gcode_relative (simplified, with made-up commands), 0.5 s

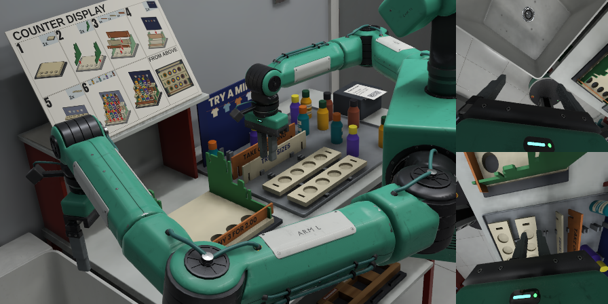R 492 -294 115, 0 0 -100, 90 -43 0, 20. L 617 343 260, 0 0 -100, 0 -100 0, 110. Base. Camera 36 1181 939, 32 -83 -46, -94 -32 -8

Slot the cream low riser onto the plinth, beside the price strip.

T1 G91 G1 X19.5 Y-117.5 Z-13.2
T2 G91 G1 X0.0 Y-0.3 Z0.1
